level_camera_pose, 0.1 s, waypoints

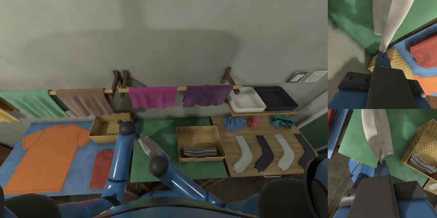R -25 736 207, -2 94 33, 74 -21 64, 2. L -176 736 371, -2 94 33, -73 21 -65, 2. Base. Head -3 52. Camera 1704, 0 78 62, 100 0 0
R494684302498594533574479564002 L456684343498594533427521435002 B500500500 E500500

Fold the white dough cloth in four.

R490690298498596528574482565000 L452690339498596527427517434000
